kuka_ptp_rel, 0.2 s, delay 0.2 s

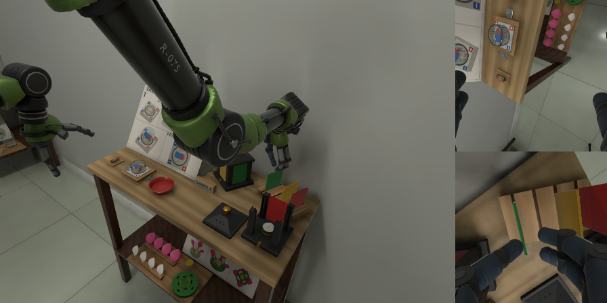R joints 10 27 61 30 -69 106, 670 -295 963, 4 -16 -99, -57 -82 11, 15, tips 0 -17 146, 12 16 146, -12 16 147. L joints 3 -35 136 0 -111 0, 291 234 1028, 50 3 -86, -86 -6 -50, 126, tips 0 75 145, 12 -74 147, -12 -74 147. Torso joints 816. Camera -63 -474 1457, 76 39 -52, 48 -87 6

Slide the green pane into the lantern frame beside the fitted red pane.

R: PTP_REL {A1 0.02, A2 0.17, A3 -0.28, A4 0.03, A5 0.08, A6 -0.09}
